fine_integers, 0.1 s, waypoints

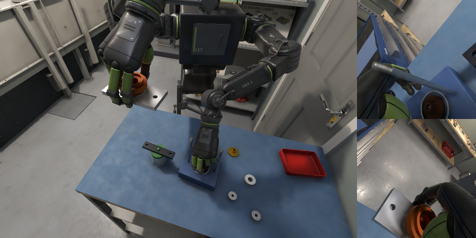R 620 -242 409, -7 -15 -99, 92 -39 -1, 53, tips 15 12 124, 24 80 125, 6 80 125, -10 43 56, -22 42 51. L 607 -57 92, 7 18 -98, -92 39 0, 53, tips 15 -12 125, 24 -81 125, 6 -80 126, -10 -40 66, -22 -39 60. Base. Camera 908 -154 639, -67 2 -74, 0 100 2
61987,-24234,40942,25393,16909,-2123,5322,1498,1195,12435,2386,8033,12524,619,8001,12541,-978,4265,5581,-2198,4176,5069,60709,-5696,9163,-16381,24865,1630,5333,1477,-1244,12454,2376,-8104,12512,582,-8050,12568,-960,-4022,6581,-2158,-3914,5962,0,0,0

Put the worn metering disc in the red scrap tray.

62071,-24207,40969,25463,16819,-2095,3827,1497,2701,12242,2344,7325,12437,627,7193,12322,-988,4287,5575,-2087,4011,5227,60764,-5745,8630,-16489,24776,1581,3626,1472,-2350,12450,2375,-7018,12508,583,-6973,12565,-963,-3951,6446,-2135,-3909,5893,0,-7,-7
